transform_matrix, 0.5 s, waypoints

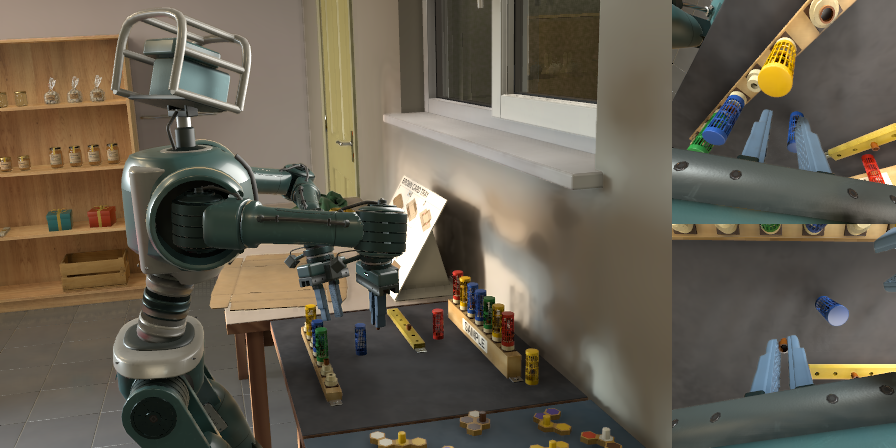R 397 -25 99, 0 1 -100, -25 97 1, 10. L 312 72 88, 12 -26 -96, 84 54 -4, 27. Base. Camera 92 -1508 670, 15 96 -23, 99 -16 -5
right matrix: -0.967 -0.253 -0.003 0.397 -0.253 0.967 0.010 -0.025 0.000 0.011 -1.000 0.099; gripper: 0.010
left matrix: -0.532 0.838 0.120 0.312 0.799 0.544 -0.257 0.072 -0.281 -0.041 -0.959 0.088; gripper: 0.027
base: 0.000 0.000 0.000

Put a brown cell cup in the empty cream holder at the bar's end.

right matrix: -0.875 -0.483 -0.005 0.293 -0.483 0.875 0.014 -0.129 -0.002 0.015 -1.000 0.100; gripper: 0.008
left matrix: -0.833 0.545 0.099 0.391 0.531 0.837 -0.134 0.089 -0.156 -0.059 -0.986 0.090
